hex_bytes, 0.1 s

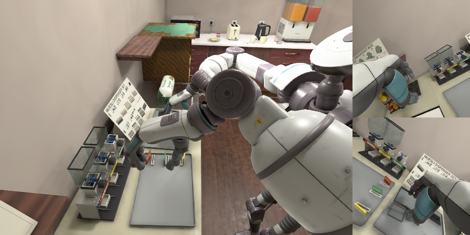R 9 660 902, -2 100 -1, -100 -2 0, 50, tips 21 23 153, 33 94 154, 9 94 154. L -46 375 327, -16 99 0, 99 16 -3, 50, tips 21 -23 153, 34 -93 154, 9 -93 154. Base. Camera 867, 0 59 81, 100 -1 0

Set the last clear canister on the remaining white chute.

88A8F877F7EC80880BB3E800800800800800800800800800800800800800800800952800800800800800800800800800800800800
